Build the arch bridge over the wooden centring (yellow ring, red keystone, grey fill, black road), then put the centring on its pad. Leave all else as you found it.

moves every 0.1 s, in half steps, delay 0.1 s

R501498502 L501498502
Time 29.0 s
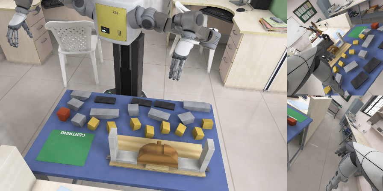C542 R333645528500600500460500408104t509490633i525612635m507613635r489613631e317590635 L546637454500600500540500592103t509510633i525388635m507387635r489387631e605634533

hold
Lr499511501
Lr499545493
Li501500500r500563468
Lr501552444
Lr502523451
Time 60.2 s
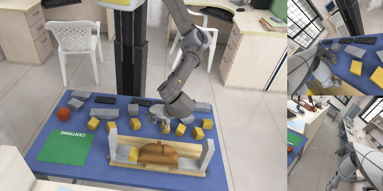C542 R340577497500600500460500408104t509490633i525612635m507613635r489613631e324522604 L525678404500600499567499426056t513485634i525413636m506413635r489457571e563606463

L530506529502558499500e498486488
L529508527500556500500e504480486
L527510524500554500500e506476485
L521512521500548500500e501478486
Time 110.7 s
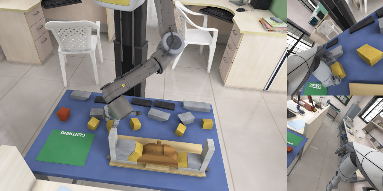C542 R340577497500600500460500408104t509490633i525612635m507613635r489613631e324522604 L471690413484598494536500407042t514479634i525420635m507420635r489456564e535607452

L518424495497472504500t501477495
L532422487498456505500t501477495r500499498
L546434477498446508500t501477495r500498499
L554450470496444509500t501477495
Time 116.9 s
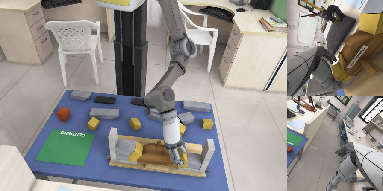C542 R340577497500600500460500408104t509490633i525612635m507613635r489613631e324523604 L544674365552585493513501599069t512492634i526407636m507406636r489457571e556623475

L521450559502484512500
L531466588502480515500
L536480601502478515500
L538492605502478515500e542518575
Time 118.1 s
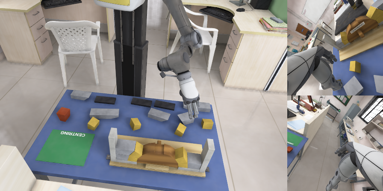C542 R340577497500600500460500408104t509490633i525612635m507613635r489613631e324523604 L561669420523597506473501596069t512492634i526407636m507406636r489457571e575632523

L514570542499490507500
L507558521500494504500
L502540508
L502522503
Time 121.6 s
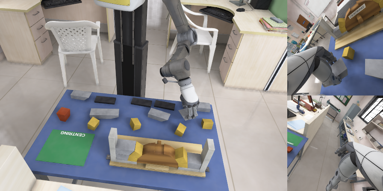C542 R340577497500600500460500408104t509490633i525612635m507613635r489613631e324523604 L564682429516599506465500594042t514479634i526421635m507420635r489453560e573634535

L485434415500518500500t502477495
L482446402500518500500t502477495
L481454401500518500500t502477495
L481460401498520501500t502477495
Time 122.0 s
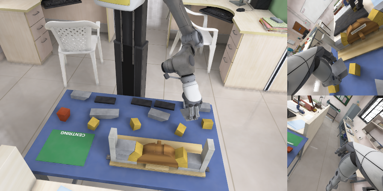C542 R340577497500600500460500408104t509490633i525612635m507613635r489613631e324523604 L561668412517598504477500597042t514479634i526421635m507420635r489453560e576630517

L483464400498520501500t502477495e498468405
L484468397498520501500t502477495e493466405
L483474395498520501500t502477495e483466407
L487486393498520501500t502477494e476466411
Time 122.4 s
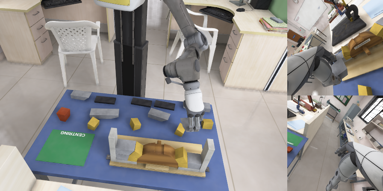C542 R340577497500600500460500408104t509490633i525612635m507613635r489613631e324522604 L557661390517598502492499600042t514479634i526421635m507420635r489453560e575624496

L490504396497522502500t502477494
L498524414496520500500t501477495
L508542445497514499500t501477495
L513546474498508501500t501477495
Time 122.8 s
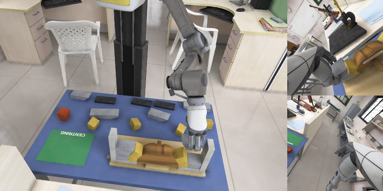C542 R340577497500600500460500408104t509490633i525612635m507613635r489613631e324522604 L555662368517599499507500600042t514479634i526421635m507420635r489453560e570617479

L512536493t501477495
L506522503t501477495
L502508503497500499500t501477495
L499500503t501477495
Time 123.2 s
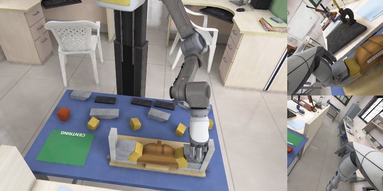C542 R340577497500600500460500408104t509490633i525612635m507613635r489613631e324522604 L557670364516599498511500599042t514479634i526421635m507420635r489453560e567617476

Lt501477495
Lt501477495
Lt501477495
Lt501477495
L500496504t501477495
Lt501477495
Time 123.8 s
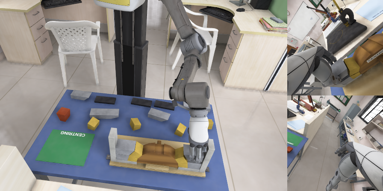C542 R340577497500600500460500408104t509490633i525612635m507613635r489613631e324522604 L557670364517599497511501599042t514479634i526421635m507420635r489453560e567617477

Lt501477495
Lt501477495
Lt501477495
Lt501477495
L504500503t501477495
L505506502499500503500t501477495
L505512502t501477495
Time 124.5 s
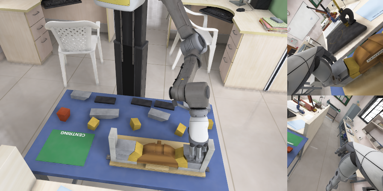C542 R340577497500600500460500408104t509490633i525612635m507613635r489613631e324522604 L557671364517599497511501599042t514479634i526421635m507420635r489453560e567617477

L502514503t501477495
L501510502t501477495
L501506502t501477495
Lt501477495
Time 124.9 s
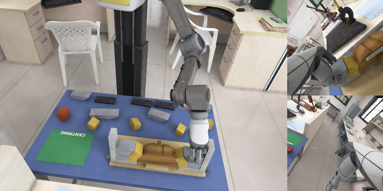C542 R340577497500600500460500408104t509490633i525612635m507613635r489613631e324522604 L558674364515599497511501599042t514479634i526421635m507420635r489453560e566618477

Lt501477495
Lt501477495
Lt501477495
L501498502t501482496i499509498m500508498
Lt500494499i500503499m500503499
Lt500501500i500499500m500499500
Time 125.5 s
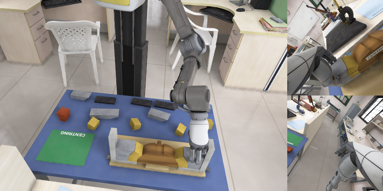C542 R340577497500600500460500408104t509490633i525612635m507613635r489613631e324522604 L558675364515599497511501599042t514479634i526421635m507420635r489453560e566618477

hold
Li500499500m500499500
Lt500501500i500499500
Lt500502500i500497500m500497500
Lt499506500i500494500m500494500r500501503
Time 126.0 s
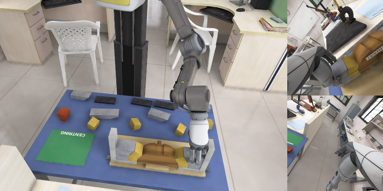C542 R340577497500600500460500408104t509490633i525612635m507613635r489613631e324522604 L558674364515599497511501599047t513482634i526418635m507418636r489453560e566618477

Lt499508500i500491500m500491500r500503506
Lt499509500i499491500m500491500r500503507
Lr500502507
Lt500503500
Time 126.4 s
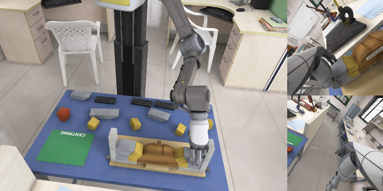C542 R340577497500600500460500408104t509490633i525612635m507613635r489613631e324522604 L558674364515599497511501599066t512490634i526408635m507408636r489456567e566618477

L501496502i500499500r500500503
L499488503
L499476503500502500500
L500456504500510500500
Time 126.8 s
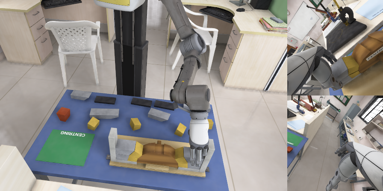C542 R340577497500600500460500408104t509490633i525612635m507613635r489613631e324522604 L557673364515599497511501599069t512492634i525407635m507407636r489457571e566618477

L498444508500520500500
L486452519501536502500
L474472531502550503500
L463488541503556505500
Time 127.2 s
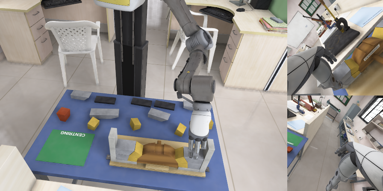C542 R340577497500600500460500408104t509490633i525612635m507613635r489613631e324522604 L555664366515599494530501595069t512492634i525407635m507407636r489457571e573614478

L456496545503558505500
L454500549503558505500
L454502549503558505500
L452506549505558504500
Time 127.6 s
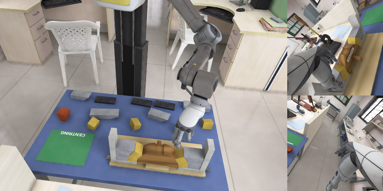C542 R340577497500600500460500408104t509490633i525612635m507613635r489613631e324523604 L546663375509599491567501574069t512492634i525407635m507407636r489457571e582608481

L450508550505558504500
L450508550504558503500
L450508550504558503500
L449508549505558502500
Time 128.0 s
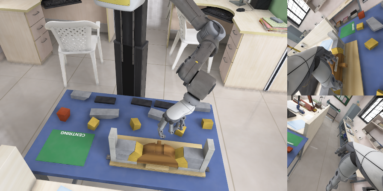C542 R340577497500600500460500408104t509490633i525612635m507613635r489613631e324523604 L536665384505599490589500545069t512492634i525407635m507407636r489457571e585603480

L449510549505558502500
L449510549505560502500
L450512550505560502500
L449514549507558501500
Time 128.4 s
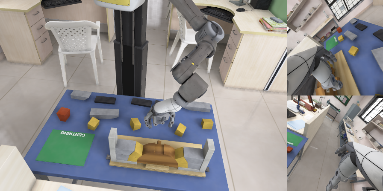C542 R340577497500600500460500408104t509490633i525612635m507613635r489613631e324523604 L524668396500600492600500497069t512492634i525407635m507407636r489457571e582603476

L449514549506558499500
L449514549504558500500
L451516548504558500500
L453520547503558498500
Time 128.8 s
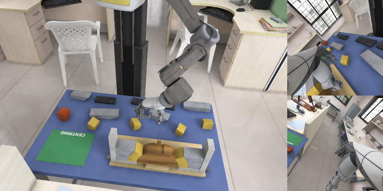C542 R340577497500600500460500408104t509490633i525612635m507613635r489613631e324523604 L513671406498600496590500456069t512492634i525407635m507407636r489457571e576604470

L454520544503558496500
L455524543504558495500
L460528538504556495500
L467532532503548498500
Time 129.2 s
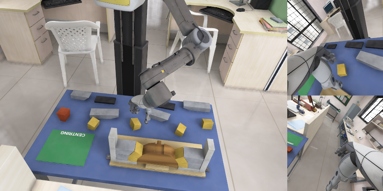C542 R340577497500600500460500408104t509490633i525612635m507613635r489613631e324522604 L504676415499600499563500422069t512492634i525407635m507407636r489457571e566606465

L477532524502538499500
L487528514501526497500
L497524506499514498500
L499512503
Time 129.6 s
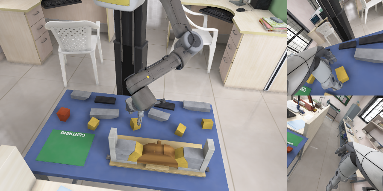C542 R340577497500600500460500408104t509490633i525612635m507613635r489613631e324522604 L499683419500600500542500409069t512492634i525407635m507407636r489456571e557609461

L502502503500500500500
hold
L503498501
L503500501t500498500i500502500m500502500
L501508502t501495500i500505500m500505500
L501518502t501492500i500508500m500509500
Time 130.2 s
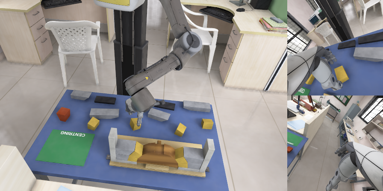C542 R340577497500600500460500408104t509490633i525612635m507613635r489613631e324522604 L499684420500600500541500409069t512492634i525407635m507407636r489456571e555609461

L501530502t502490500i500510500m500510500
L501538502t502489500i500511500m500511500
L501534502t502490500i500505500m500506500
L503522501t500503500m500501500
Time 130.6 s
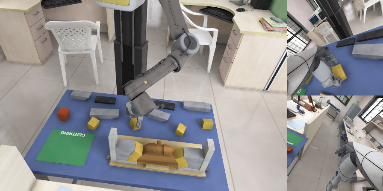C542 R340577497500600500460500408104t509490633i525612635m507613635r489613631e324522604 L499691420500600500541500409046t513481634i525419635m507419636r489456571e552611461

L501510502t500494499i500503499m500504498r500500499
L501504502t501485497i499508498m499508497r500500497
Lt502476495i499511498m499511497
Lt501478495r500500497
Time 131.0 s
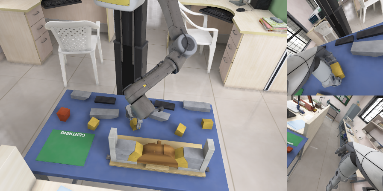C542 R340577497500600500460500408104t509490633i525612635m507613635r489613631e324522604 L499694419500600500541500409043t514480634i525421635m507421635r489456569e551612462

Lt502477495i499512498m500512497r500500497
Lt501477495r500500497
Lt501477495r500499497
Lt501477495i499511498r500499497
L503500501t501477495r500499497
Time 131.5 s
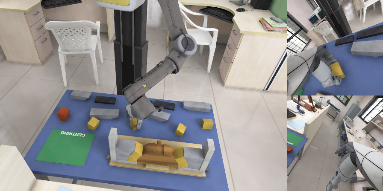C542 R340577497500600500460500408104t509490633i525612635m507613635r489613631e324522604 L499694419500600500541500409042t514480634i525422635m507421635r489456565e551612462

Lt501477495r500499497
Lt501477495
Lt501477495r500499498
Lt501477495r500499499
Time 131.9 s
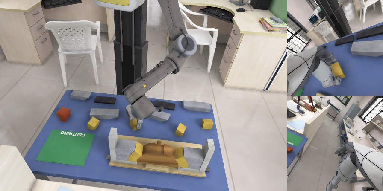C542 R340577497500600500460500408104t509490633i525612635m507613635r489613631e324522604 L499694419500600500541500409042t514480634i526421635m507421635r489455561e551612462

Lt501477495
L503494501t501477495
L503484501t501477495m500511497
L501466502500498500500t501477495
L501444502499492503500t501477495
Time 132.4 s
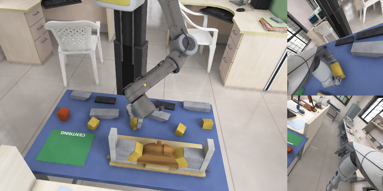C542 R340577497500600500460500408104t509490633i525612635m507613635r489613631e324522604 L499692419500600500541500409042t514480634i526421635m507421635r489454560e551612462

L507430496497480506500t501477495m499511497
L516426487496464509500t501477495
L521434477494452510500t501477495
L526448469491446512500t501477495
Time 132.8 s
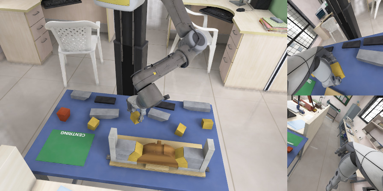C542 R340577497500600500460500408104t509490633i525612635m507613635r489613631e324522604 L501678417496600497558500419042t514480634i526421635m507421635r489454560e562608464

L529462466491444512500t501477495
L530468463490446510500t501477495
L530470463487446510500t501477495
L532474462486444508500t501477495
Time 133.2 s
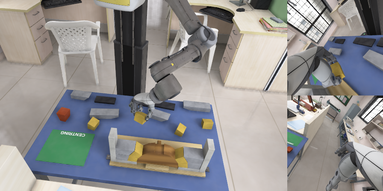C542 R340577497500600500460500408104t509490633i525612635m507613635r489613631e324522604 L506670410492599489583500444042t514480634i526421635m507421635r489454560e574607471

L530476463485446506500t501477495
L529476461484446504500t501477495
L529478461483446503500t501477495
L527482462485446502500t501477495
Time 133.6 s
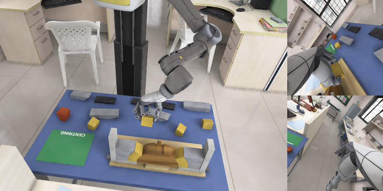C542 R340577497500600500460500408104t509490633i525612635m507613635r489613631e324522604 L513664400497597474599500486042t514480634i526421635m507421635r489454560e582607480

L526482460484444500500t501477495
L526484460483444498500t501477495
L526484460484446495500t501477495
L525486459484446493500t501477495
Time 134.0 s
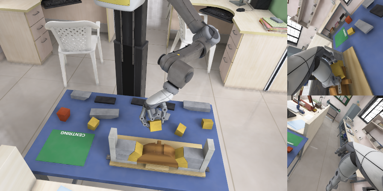C542 R340577497500600500460500408104t509490633i525612635m507613635r489613631e324523604 L519661390509593466596500527042t514480634i526421635m507421635r489454560e583612487

L525486459484444493500t501477495e442560514
L525488459484444493500t501477495e429562507
L525492459487444489500t501477495
L522494458488446486500t501477495
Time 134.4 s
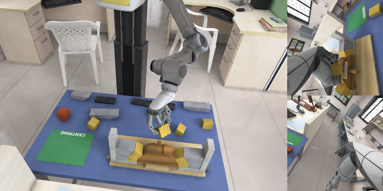C542 R340577497500600500460500408104t509490633i525612635m507613635r489613631e324523604 L526658381528589465578501563042t514480634i526421635m507421635r489454560e573622490

L523498460488444486500t501477495
L523502460490444485500t501477495
L522510461491446484500t500477495
L523518462493446483500t500477495
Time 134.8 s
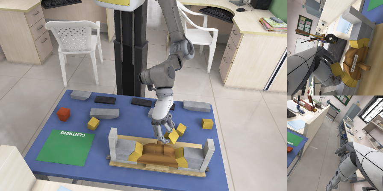C542 R340577497500600500460500408104t509490633i525612635m507613635r489613631e324523604 L532658372548584474546500589042t514480634i526421635m507421635r489454560e556630486

L519530469496450484500t500477495
L514540476498458488500t500477495
L511542487497472490500t500477495
L507532496499486494500t500477495
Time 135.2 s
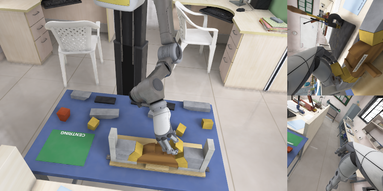C542 R340577497500600500460500408104t509490633i525612635m507613635r489613631e324522604 L537665366561579491514500599042t514480634i526421635m507421635r489454560e541630478

L503520501t500477495
L501508502499500498500t500477495
Lt500477495
Lt500477495
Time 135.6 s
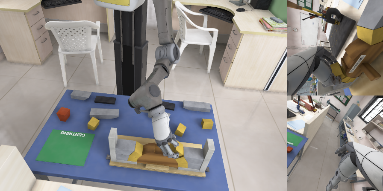C542 R340577497500600500460500408104t509490633i525612635m507613635r489613631e324522604 L537669366563577493510500599042t514480634i526421635m507421635r489454560e537630476

Lt500477495
L503500501t500477495
L504508503499502498500t500477495
L504512503t500477495
L504512503497500499500t500477495
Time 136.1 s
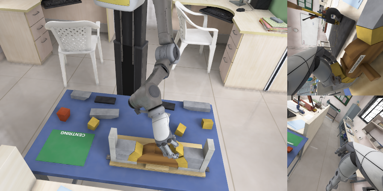C542 R340577497500600500460500408104t509490633i525612635m507613635r489613631e324522604 L537670366564577493511500599042t514480634i526421635m507421635r489454560e537630477

L503506501t500477495
Lt500477495
Lt500477495
Lt500477495
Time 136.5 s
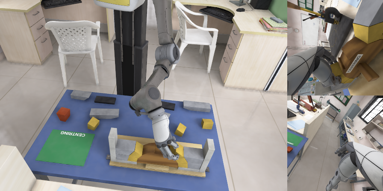C542 R340577497500600500460500408104t509490633i525612635m507613635r489613631e324522604 L538672366564576492511501599042t514480634i526421635m507421635r489454560e537630477

Lt500477495
Lt500488498i499506499m500506499
Lt500499500i500501500m500501500
Lt500501500i500499500m500499500
hold
Lt500500499i500499500m500499500
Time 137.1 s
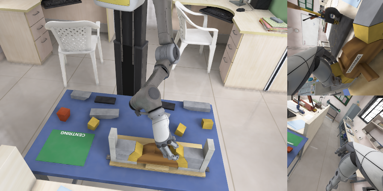C542 R340577497500600500460500408104t509490633i525612635m507613635r489613631e324522604 L538672366564576492511501599046t513482634i526420635m507420636r489454560e537630477

Lt500501500i500499500m500499500
Lt499504500i500495500m500495500
Lt499507500i500491500m500491500r500502505
Lt499509500i500489500m500489500r500501506
Lt499506500i500492500r500501507
